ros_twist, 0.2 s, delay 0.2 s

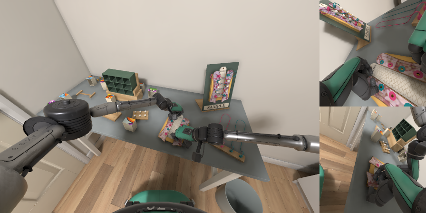R 367 -104 7, 5 -1 -100, 60 80 2, 13, tips 17 27 106, 18 65 107, 6 43 74, -10 40 65, -21 39 60. L 535 -98 3, 4 -1 -100, -50 87 -3, 6, tips 18 -31 101, 18 -61 108, 6 -43 74, -10 -40 66, -21 -39 59. Base. Head 0 41. Camera 116 2 538, 70 0 -72, 0 -100 0

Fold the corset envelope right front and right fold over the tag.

right_twist: {linear: {x: 0.000, y: 0.002, z: -0.002}, angular: {x: 0.13, y: -0.12, z: 0.00}}
right_gripper: {position: 0.012}
right_thumb: {thumb_x: 0.000, thumb_y: -0.013, thumb_z: 0.005}
right_index: {index_x: -0.003, index_y: 0.017, index_z: 0.006}
right_middle: {middle_x: 0.000, middle_y: 0.000, middle_z: 0.014}
right_ring: {ring_x: 0.000, ring_y: -0.001, ring_z: 0.014}
right_little: {little_x: -0.002, little_y: 0.000, little_z: 0.008}
left_twist: {linear: {x: 0.000, y: 0.000, z: 0.000}, angular: {x: 0.00, y: 0.00, z: 0.00}}
left_gripper: {position: 0.008}
left_thumb: {thumb_x: 0.000, thumb_y: 0.000, thumb_z: 0.000}
left_index: {index_x: 0.000, index_y: 0.000, index_z: 0.000}
left_middle: {middle_x: 0.000, middle_y: 0.000, middle_z: 0.000}
left_ring: {ring_x: 0.000, ring_y: 0.000, ring_z: 0.000}
left_little: {little_x: 0.000, little_y: 0.000, little_z: 0.000}
cmd_vel: {linear: {x: 0.000, y: 0.000}, angular: {z: 0.00}}
head: {pan: 0.00, tilt: 0.00}
